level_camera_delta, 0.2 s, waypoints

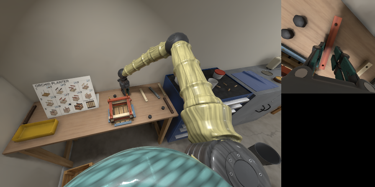R -150 734 720, 0 100 0, 81 0 58, 31. Base. Head -27 46. Camera 782, 0 72 69, 100 0 0

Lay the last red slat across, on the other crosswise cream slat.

R500508499500499500500
